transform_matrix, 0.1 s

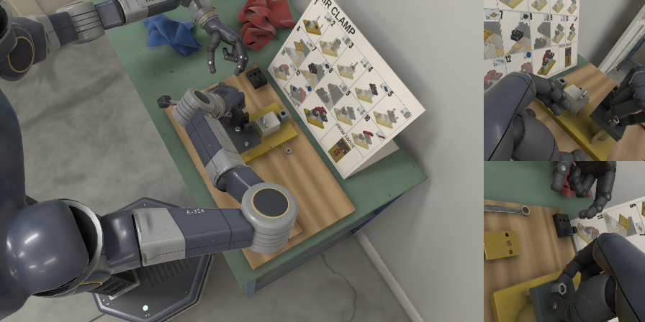R 464 54 117, 15 -17 -98, 73 68 -1, 7, tips 16 31 124, 16 61 125, 7 45 63, -10 42 56, -22 41 51. L 517 174 139, -49 -74 -46, -83 56 0, 51, tips 15 -14 124, 23 -79 125, 7 -80 126, -10 -40 65, -21 -39 59. Base. Camera 267 -411 1049, 16 33 -93, 88 -48 -2
right matrix: -0.663 0.734 0.147 0.464 0.715 0.679 -0.167 0.054 -0.222 -0.006 -0.975 0.117; gripper: 0.007; thumb: 0.016 0.031 0.124; index: 0.016 0.061 0.125; middle: 0.007 0.045 0.063; ring: -0.010 0.042 0.056; little: -0.022 0.041 0.051
left matrix: -0.259 -0.830 -0.494 0.517 -0.382 0.558 -0.737 0.174 0.887 -0.002 -0.462 0.139; gripper: 0.051; thumb: 0.015 -0.014 0.124; index: 0.023 -0.079 0.125; middle: 0.007 -0.080 0.126; ring: -0.010 -0.040 0.065; little: -0.021 -0.039 0.059
base: 0.000 0.000 0.000

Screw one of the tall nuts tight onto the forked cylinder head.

right matrix: -0.875 0.446 0.188 0.464 0.435 0.895 -0.098 0.054 -0.212 -0.004 -0.977 0.118; thumb: 0.015 0.032 0.124; ring: -0.010 0.042 0.057; little: -0.021 0.041 0.052
left matrix: -0.259 -0.830 -0.494 0.517 -0.383 0.558 -0.736 0.174 0.887 -0.002 -0.462 0.139; gripper: 0.050; ring: -0.010 -0.040 0.066
